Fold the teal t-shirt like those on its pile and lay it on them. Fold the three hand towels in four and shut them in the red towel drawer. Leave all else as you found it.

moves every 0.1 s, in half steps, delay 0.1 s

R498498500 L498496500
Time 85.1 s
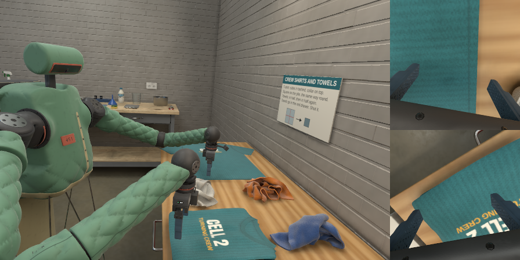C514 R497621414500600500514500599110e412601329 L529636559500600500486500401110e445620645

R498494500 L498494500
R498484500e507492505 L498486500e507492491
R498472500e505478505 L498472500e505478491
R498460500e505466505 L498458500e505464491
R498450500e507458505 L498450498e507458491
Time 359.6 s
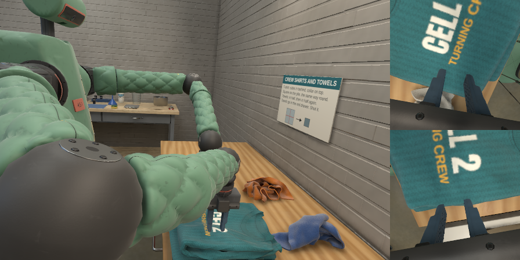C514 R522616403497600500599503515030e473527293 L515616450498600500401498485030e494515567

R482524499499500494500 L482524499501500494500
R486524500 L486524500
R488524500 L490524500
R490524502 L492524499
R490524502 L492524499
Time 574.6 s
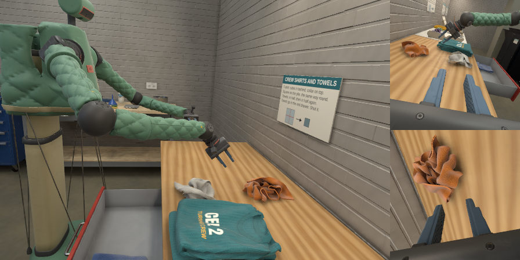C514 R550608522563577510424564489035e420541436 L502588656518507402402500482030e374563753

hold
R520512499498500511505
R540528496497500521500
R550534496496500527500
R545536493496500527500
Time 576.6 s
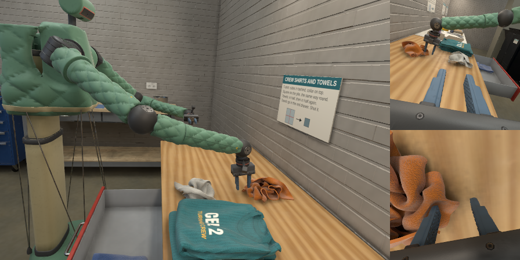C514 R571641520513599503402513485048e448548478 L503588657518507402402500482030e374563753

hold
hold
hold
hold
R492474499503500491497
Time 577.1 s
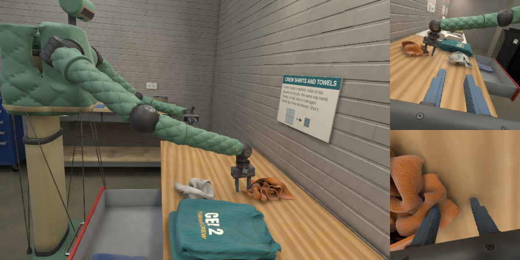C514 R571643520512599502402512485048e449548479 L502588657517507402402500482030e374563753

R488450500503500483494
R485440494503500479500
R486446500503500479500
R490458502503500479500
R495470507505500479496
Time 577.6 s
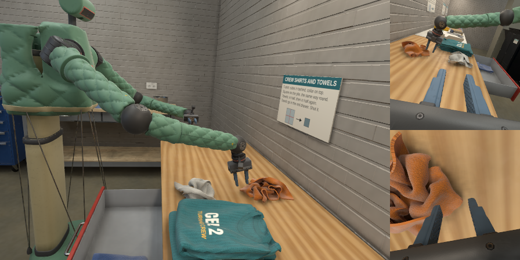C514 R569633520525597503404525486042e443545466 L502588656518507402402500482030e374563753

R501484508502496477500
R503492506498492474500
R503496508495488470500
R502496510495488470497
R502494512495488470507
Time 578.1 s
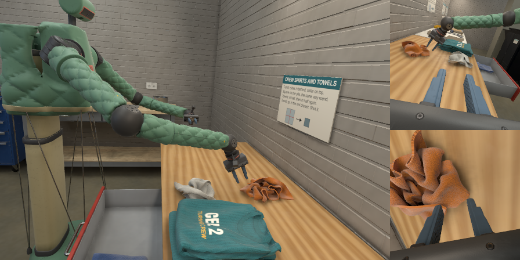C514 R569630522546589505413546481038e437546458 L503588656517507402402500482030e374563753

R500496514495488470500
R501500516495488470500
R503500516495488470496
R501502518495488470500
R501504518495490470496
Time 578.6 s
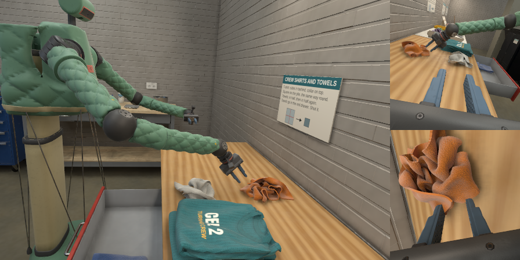C514 R570630526566575508430565470034e432550454 L503588656517507402402500482030e374563753

R499510520495488470500
R499510520496488472500
R498508512497492482500
R499500504
hold
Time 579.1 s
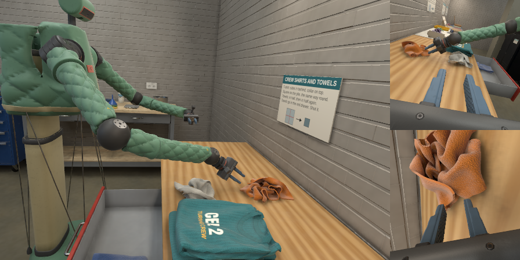C514 R570632530580558512450577461030e426559456 L503588656517507402402500482030e374563753

hold
hold
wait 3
R512500496
R525504492
R531506493
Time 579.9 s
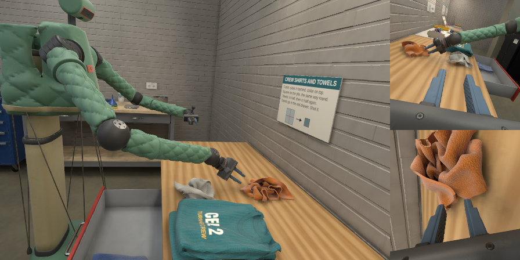C514 R572633530581558512450578461030e427560456 L503588656517507402402500482030e374563753

R528506498
R525502504
R519502503
R517504503
R515502506
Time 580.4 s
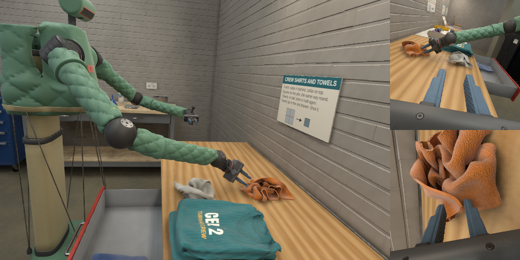C514 R579635529581558512450578461030e431559462 L503588656517507402402500482030e374563753

R515500506
R515500504
R513500504
R509500505
hold
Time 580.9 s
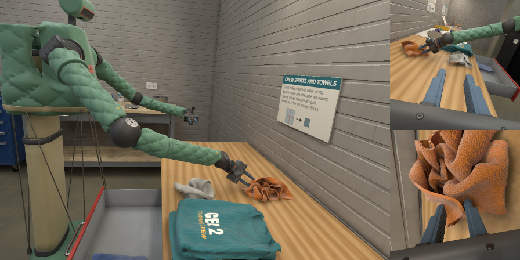C514 R584636531581558512450578461030e434560466 L503588657517507402402500482030e374563753

hold
hold
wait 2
R500494502500500500503
R501490504500500500497
R501490504
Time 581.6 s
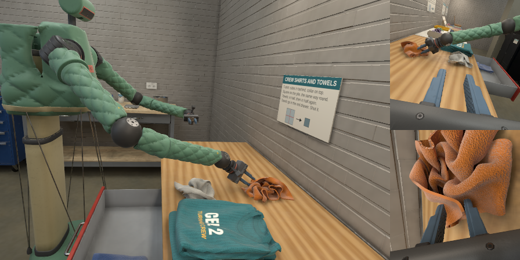C514 R585636531581558512450578461033e435560467 L503588657517507402402500482030e374563753

R501492504500500500493
R503494504
R504496501
R504500501
R504500501
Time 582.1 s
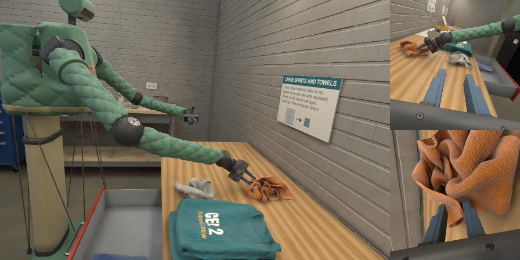C514 R586635532581558512450578461026e436559468 L503588657517507402402500482030e374563753

R502498502500500500503
hold
hold
R496498499500500498495
hold
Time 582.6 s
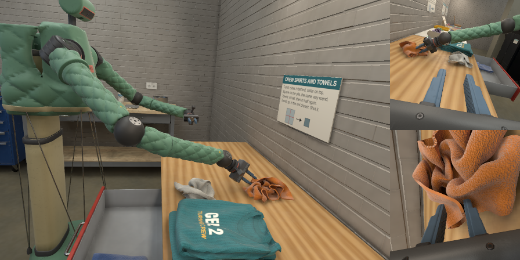C514 R587635532581558512450578461029e437559469 L503588657517507402402500482030e374563753

hold
R498496500502500500505
hold
hold
hold
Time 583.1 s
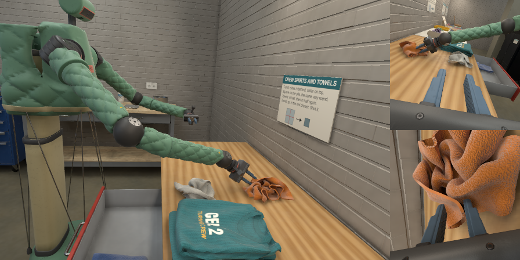C514 R587635532581557512451578462024e436559469 L503588657517507402402500482030e374563753

hold
R496498499500500500492
R496500499500500500485
R496500499
R496500499
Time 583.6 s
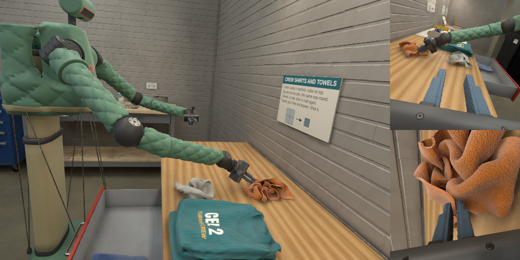C514 R587635532581557512451578462007e436560469 L503588657517507402402500482030e374563753

hold
R498498498500500500495
hold
hold
hold
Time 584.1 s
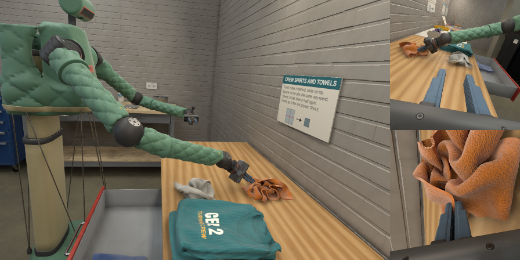C514 R587636532581557512451578462003e436560469 L503588657517507402402500482030e374563753

R496494501500502502500e517492520
R498480500505506507500
R500464500510510515500
R500456500513514518500
R500454500513514518500
R498454502515514518500
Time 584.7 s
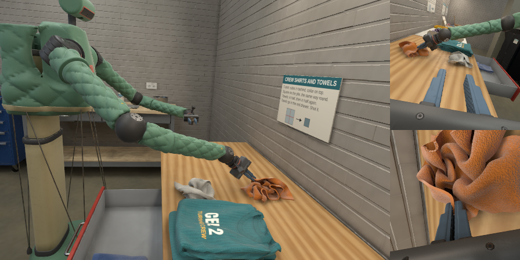C514 R587630532577563511442576470003e439554467 L503588657517507402402500482030e374563753

R500454502515514518500
R500454502513514518500
R500456500513514518500
R498472500
R498490500503504504500
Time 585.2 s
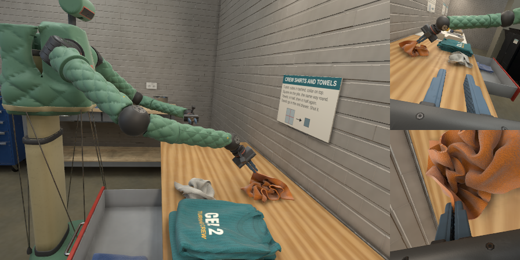C514 R588619532567573510428568487003e442547466 L503588656517507402402500482030e374563753

R498496498
hold
hold
hold
R498462500501500504500
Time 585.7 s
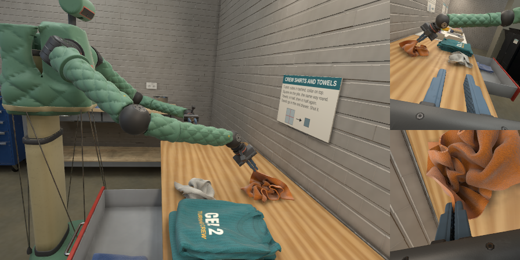C514 R588618532566574510427567489003e443546466 L503588656517507402402500482030e374563753

R496426501501500506500
R496406499499500506500
R494410499499500506500
R496410501499500506500e521460505
R496410499499500506500
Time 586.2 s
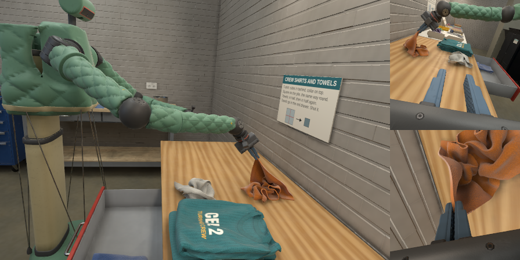C514 R587600532563577509424564489003e444539462 L502588656517507402402500482030e374563753

R494414499499500508500
R494414501
R492414501499500506500
R492416499499500506500
R492414499499500508500
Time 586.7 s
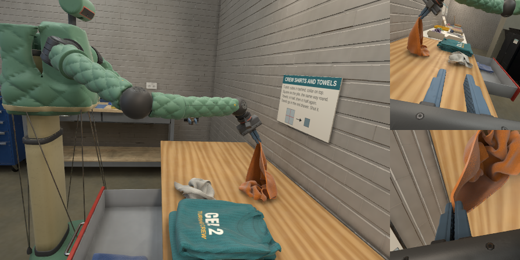C514 R586578532559580509420559488003e446529459 L503588656517507402402500482030e374563753

R494418499499500506500e521468515
R494416501499500506500e523464517
R492420501499500506500e521466517
R490418502499500506500
R490422500499500506500
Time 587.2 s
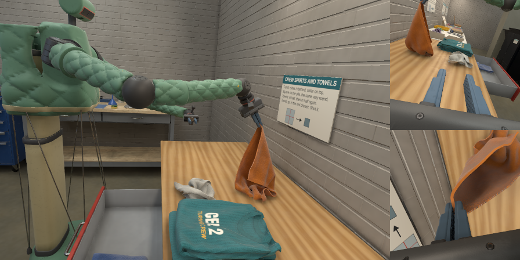C514 R585558532554584508417555488003e448519457 L503588656517507402402500482030e374563753

R490420502499500506500
R486418504499500508500
R483416509
R480414511499500506500
R474416516499500506500e522466525
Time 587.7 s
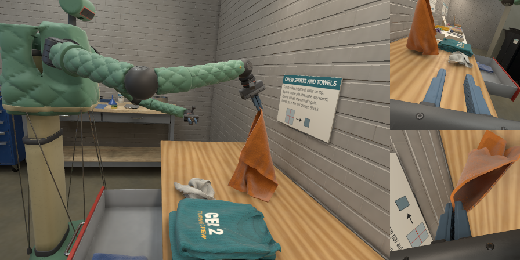C514 R582537533550586508415550487003e450511458 L503588656517507402402500482030e374563753

R471412521499500506500e522460525
R468416525499500506500
R466414526499500508500
R462418530499500508500
R462422530499500506500
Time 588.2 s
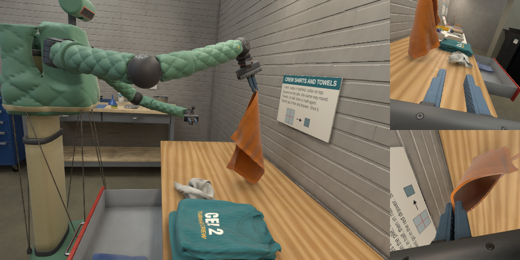C514 R575516539545589507412545487003e453501459 L503588656517507402402500482030e374563753

R459424533499500506500
R459432533499500506500
R457436535499500506500
R457442535499500506500e519472529 Le516506487
R457450535499500506500
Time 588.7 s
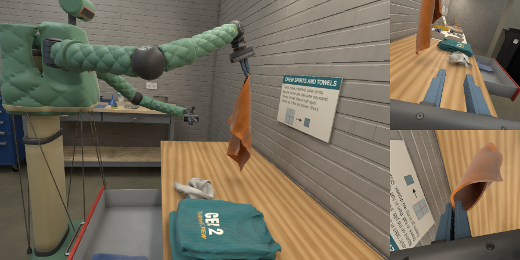C514 R565499548540591506410541486003e455493463 L503588657517507402402500482030e374563753

R457458535499500508500
R457466535499500508500
R457472535499500508500
R454474542499500508500
R452474544499500508500
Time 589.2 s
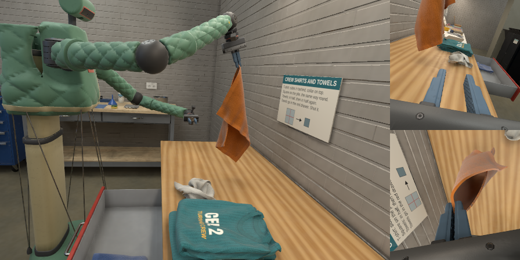C514 R554490558534594505407535486003e457488466 L503588657517507402402500482030e374563753

R447474547499500508500
R445476549499500508500e518482536
R443478552499500508500e513464528
R444480554500500510500e511454529
R442482556500500510500e508452527
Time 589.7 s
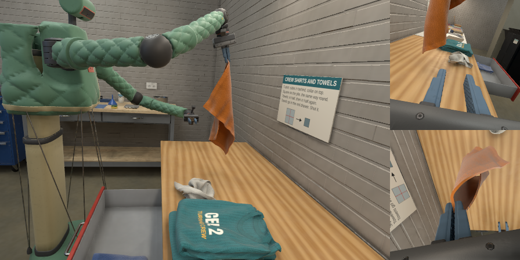C514 R541484571528596504405528486003e460482471 L503588657517507402402500482030e374563753

R440484556499500508500e511460533
R438488558499500508500e514466538
R442494556499500508500e512466537
R461494535e508472527
R483496511501500504500
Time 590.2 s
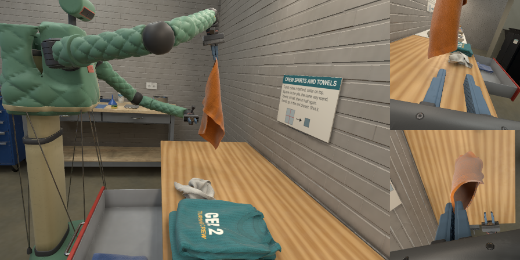C514 R526482586521598503403521486003e461470477 L503588657517507402402500482030e374563753

R495498497
hold
hold
hold
hold
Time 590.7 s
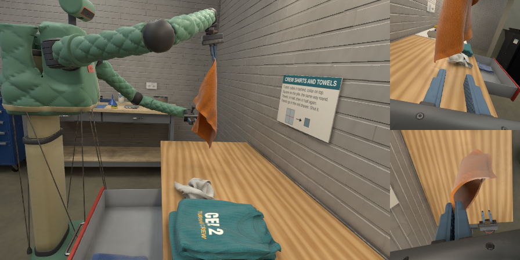C514 R526482587520598503403520486003e461469477 L503588657517507402402500482030e374563753

hold
hold
hold
hold
hold
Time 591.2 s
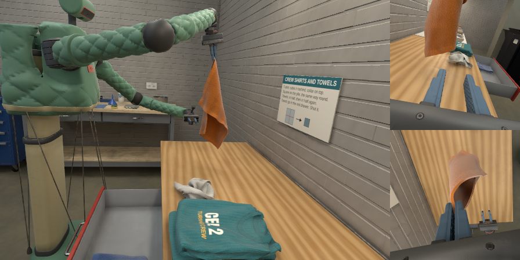C514 R526482587520598503403520486003e461468477 L502588657517507402402500482030e374563753

hold
hold
hold
hold
hold
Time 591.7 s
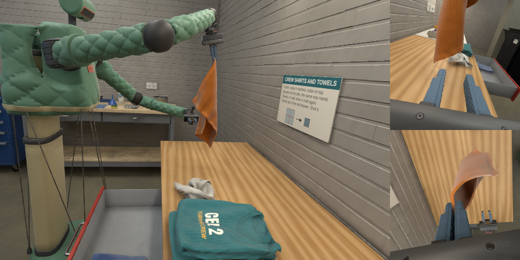C514 R526482587520598503403520486003e461469477 L503588657517507402402500482030e374563753

hold
hold
hold
hold
hold
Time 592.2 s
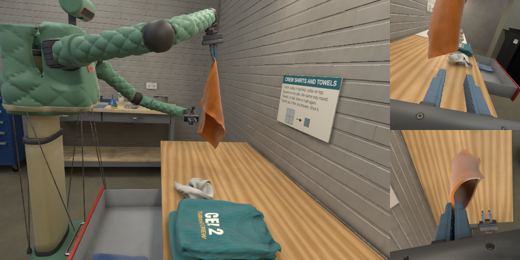C514 R526482587520598503403520486003e461469477 L503588657517507402402500482030e374563753

hold
hold
hold
hold
hold
